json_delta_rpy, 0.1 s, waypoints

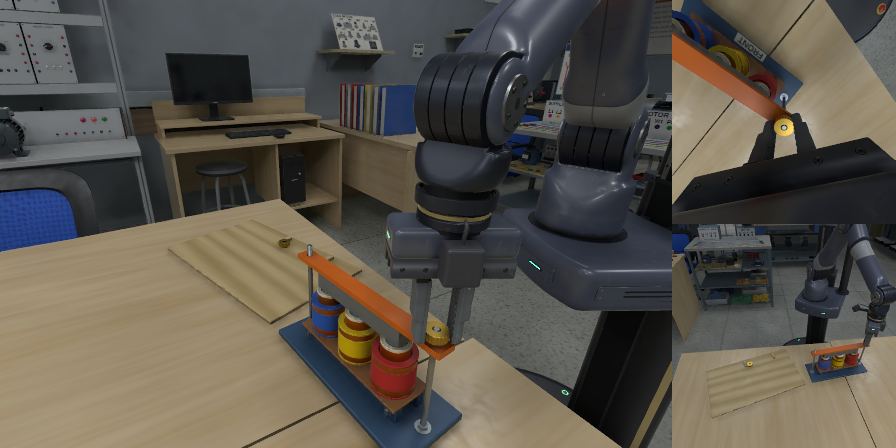R 429 339 917, 0 0 -100, -100 1 0, 26. Base. Camera 540 636 1160, -2 -92 -39, -100 2 1

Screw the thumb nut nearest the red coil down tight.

{"arm": {"position": {"x": 0.0, "y": 0.6, "z": -0.1}, "rotation": {"roll": -0.2, "pitch": 0.0, "yaw": -40.1}, "grip": 0.15}, "base": {"forward": -0.2, "left": -0.2, "turn_left": 0.0}}
